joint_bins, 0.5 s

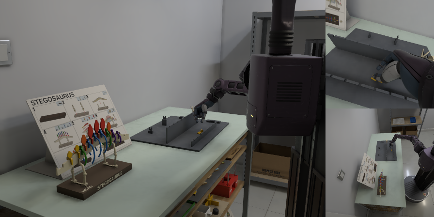R joints 123 125 -116 77 102 -66 -7, 225 -586 75, 11 48 -87, 84 -51 -18, 5, tips 12 27 105, 13 51 105, 5 37 62, -8 34 56, -18 33 50. Torso joints 666. Base. Camera 342 908 474, 4 -97 -22, -100 -4 0

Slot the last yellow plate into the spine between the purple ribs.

137 126 115 111 133 130 112 15 128 128 128 128 128 128 128 128 128 128 128 128 128 128 128 128 128 128 128
